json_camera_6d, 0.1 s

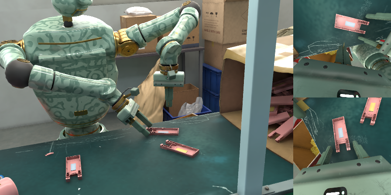R 3 116 1066, 73 68 13, -15 34 -93, 66. L 87 22 1092, 3 95 32, -98 -3 19, 0. Camera 481, -5 -94 -33
{"right": {"position": [0.003, 0.116, 1.066], "rotation": [0.672, -0.656, -0.344, -0.147, 0.337, -0.930], "gripper": 0.066}, "left": {"position": [0.087, 0.022, 1.092], "rotation": [-0.187, 0.321, -0.929, -0.982, -0.028, 0.188], "gripper": 0.000}}

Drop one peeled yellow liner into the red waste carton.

{"right": {"position": [0.003, 0.101, 1.060], "rotation": [0.672, -0.656, -0.343, -0.147, 0.335, -0.930], "gripper": 0.066}, "left": {"position": [0.106, 0.001, 1.138], "rotation": [-0.178, 0.328, -0.928, -0.983, -0.020, 0.181], "gripper": 0.000}}
